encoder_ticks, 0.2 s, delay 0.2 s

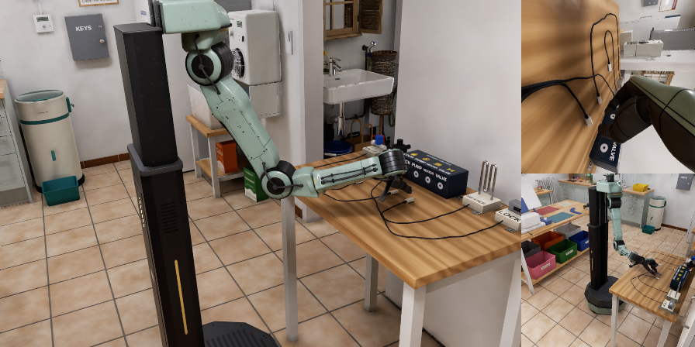R joints 38 23 86 59 -96 -134, 650 -191 66, 75 4 -66, -6 100 0, 11, tips 20 35 148, 21 78 150, 8 52 89, -13 48 79. Torso joints 663. Base. Camera -312 -1353 753, 34 86 -39, 92 -39 -5
2478,2307,3026,2718,952,520,11,20,35,148,21,78,150,8,52,89,-13,48,79,663,0,0,2048

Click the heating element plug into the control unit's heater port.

2478,2307,3012,2724,965,503,12,20,34,148,20,78,150,8,52,89,-13,48,79,663,0,0,2048
